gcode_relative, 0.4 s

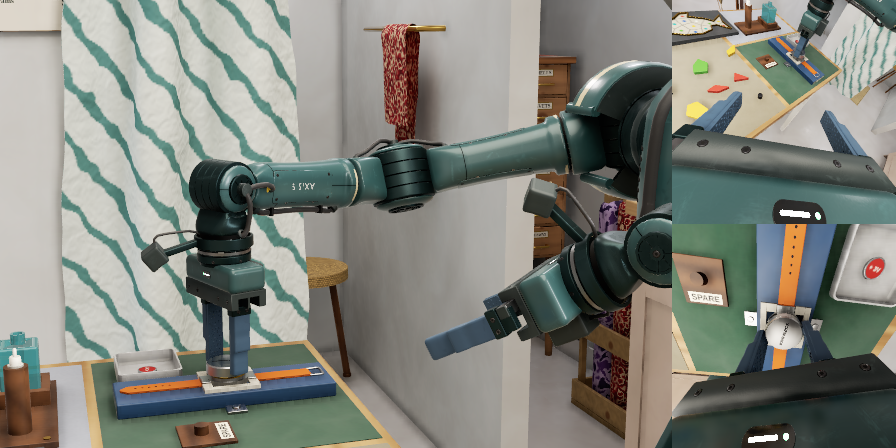R 602 -191 48, 1 0 -100, 36 -93 0, 48. L 413 112 161, 55 -69 -48, -75 -65 8, 110. Base. Camera 770 961 433, -25 -95 -19, -97 26 -1

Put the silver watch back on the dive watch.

T1 G91 G1 X-0.7 Y1.2 Z0.6 A0.0 B0.0 C0.0 S35.8
